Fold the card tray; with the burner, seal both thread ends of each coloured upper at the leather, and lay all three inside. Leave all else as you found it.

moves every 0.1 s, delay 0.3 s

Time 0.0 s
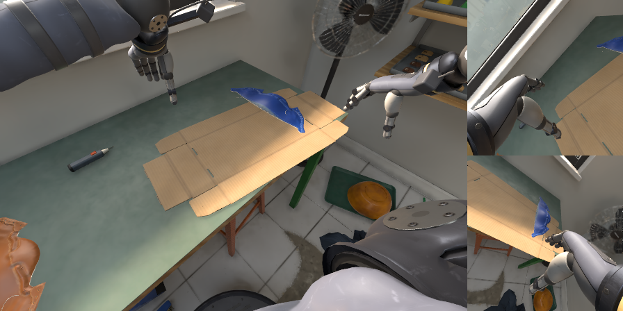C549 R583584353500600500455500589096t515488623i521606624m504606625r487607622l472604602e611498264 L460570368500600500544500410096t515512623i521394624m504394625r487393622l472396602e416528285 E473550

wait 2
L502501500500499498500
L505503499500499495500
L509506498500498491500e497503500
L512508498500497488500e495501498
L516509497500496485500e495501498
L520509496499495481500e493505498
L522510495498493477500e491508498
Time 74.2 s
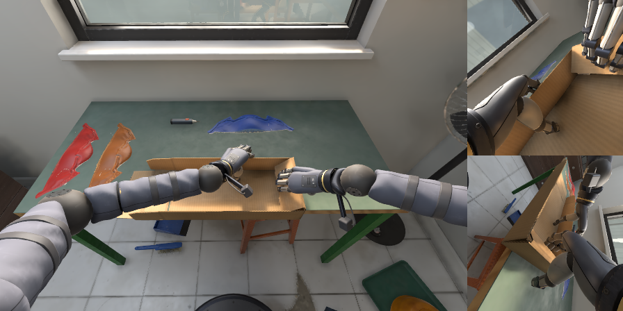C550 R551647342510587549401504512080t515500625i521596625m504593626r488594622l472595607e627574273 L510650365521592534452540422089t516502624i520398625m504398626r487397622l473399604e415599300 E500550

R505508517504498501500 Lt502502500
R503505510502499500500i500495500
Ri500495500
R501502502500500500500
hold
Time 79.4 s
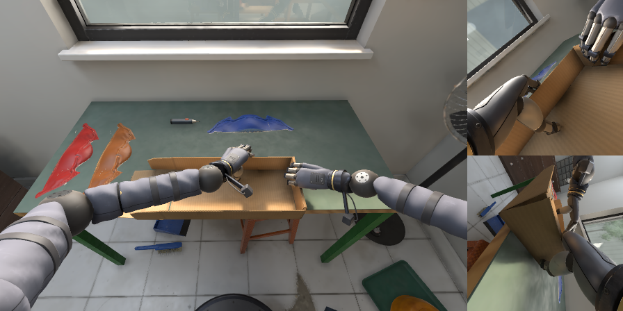C549 R554653353486579559402480504005t514542623i522561624m504564624r487566622l471569610e625584269 L510650366522591535452541422088t518502624i521401626m504398626r487397622l473399604e415600300 E500550

R502524501l501497500
R502524501r500496499l501498500 Li499500500
hold
Rt505514495
L501504505499500500500i500501500
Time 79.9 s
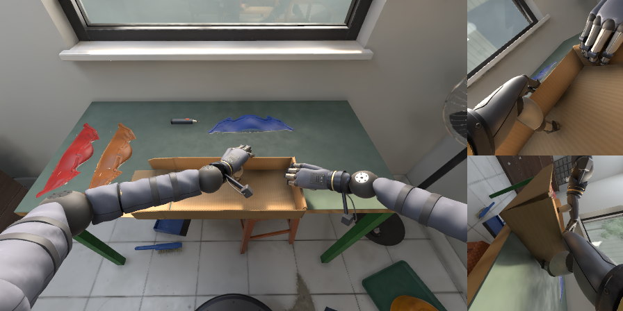C549 R554654354486580558402479505005t512543623i521561624m504565624r488566622l471570610e625585270 L510650366522591535452541422086t518499625i521398626m504398626r487397622l473399604e416600301 E500550

hold
Rl501498500
Lt499504499i500498499
Lt498505499i500497499
L501503504t498504499i501496498
Lt498501500
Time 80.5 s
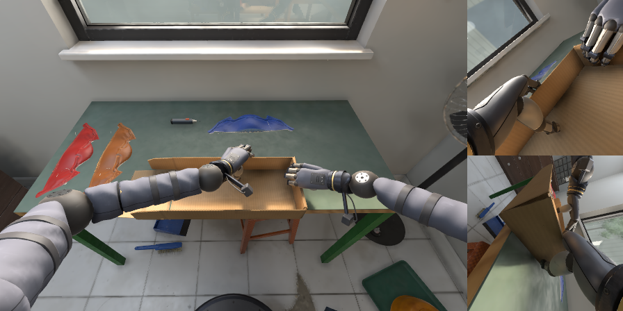C549 R554654353485580558403478506005t512543623i521561624m504565624r487567622l472571610e625584270 L511650366522592534452540422088t517503624i521401626m504398626r487397622l473399604e416600301 E500550

Rl500498499 Li501495498
hold
L501503504i500494498
Li500495498
Li501494497
Li500498500
Rt504512496i499495499r500497499l500499500 Li500499500
R502519501t502505499i500498500m500499500r500499500 Lt499504499i500497499m500496500r500496500l499496498
R502513500t500499500i500501500m500501500r500501500l500501500 Li500497499
R502508501t500498500i500502500m500502500r500502500l500502500
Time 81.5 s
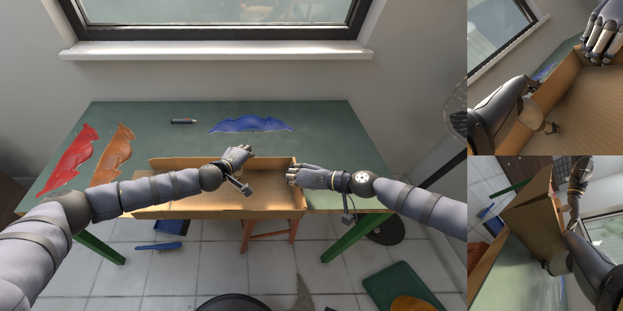C549 R554654354486581557403478506005t512543623i521561624m504565624r487567622l472571609e625584270 L511650366522591534452541422091t516504624i521398625m504398626r487397622l473399604e416600301 E500550

R501503501t500497500i500503500m500503500r500503500l500503500
R501501500t500496500i500504500m500504500r500504500l500504500
R501501499t501484501i500511500m500511500r500509499l500510500
R500501498t502475501i500519500m500518501r501512500l500516500 L497500500502497500500
R499500499t503469501i500525501m500524501r500519500l500520497 L493495499502493500500t498501500
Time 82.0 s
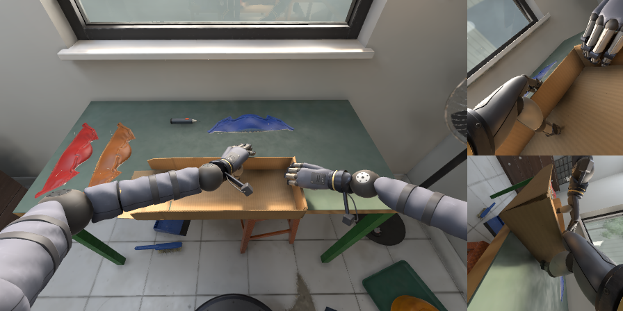C550 R554653352486581557402479505010t512540623i521564625m504567624r487569622l472573609e625583268 L510649366522592534452540422096t516506624i521394624m504394626r487393622l472395602e415599299 E500550

R498493499498499495500t502469501i500527501m500525501r500521500l500519493 L493485499501493500500
R497483499495499490500t502473499i500522499m500521500r500521499l500513494 L496475500501495500500t500503500
R497476501494499488500t501482498e501458526 L498469501501497500500t500504500
R496474500493500488500r500508499e499465520 L497464501500498500500
R493471499489502491500t500496499i500502499r500504500l500502499e497471517 L493466502500498500500t500502500
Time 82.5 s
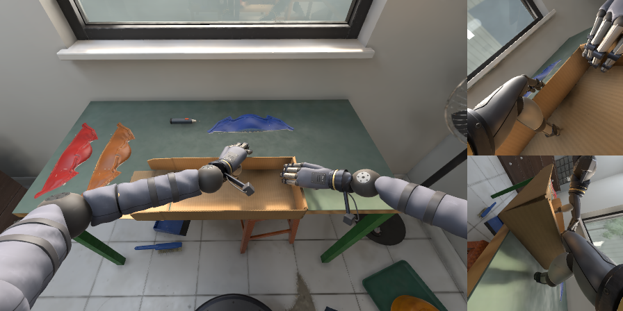C550 R554652352488582557402482505073t514506625i521593626m503594626r487591622l472597606e626580269 L508647365519591536458541419096t515508623i521394624m504394626r487393622l472395602e414600298 E500550

R487467499485504496500 L487474504
R480470499484507500500 L475485507501498500500
R474478498485509502500 L462492511501498499500e471486492
R466489496487512503500 L451495514
R457500494489516503500 L444495516501499499500
